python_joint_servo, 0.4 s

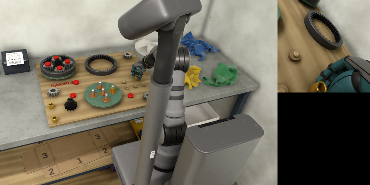R joints 7 13 -10 111 45 32 -69, 508 -58 31, 0 -1 -100, 95 32 0, 15, tips 13 26 105, 20 54 105, 5 54 105. Torso joints 448. Base. Camera -464 419 814, 69 -35 -63, -38 -92 10
arm.servo_j([0.128, 0.228, -0.171, 1.945, 0.787, 0.559, -1.204])
arm.gripper.move(0.015)
arm.move_thumb(0.013, 0.026, 0.105)
arm.move_index(0.020, 0.054, 0.105)
arm.move_middle(0.005, 0.054, 0.105)
torso.move(0.448)
base.move(0.000, 0.000, 0.000)

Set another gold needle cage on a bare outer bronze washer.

arm.servo_j([0.062, 0.131, -0.196, 1.900, 0.617, 0.641, -0.989])
arm.gripper.move(0.000)
arm.move_thumb(0.014, 0.039, 0.101)
arm.move_index(0.019, 0.047, 0.104)
arm.move_middle(0.005, 0.048, 0.103)
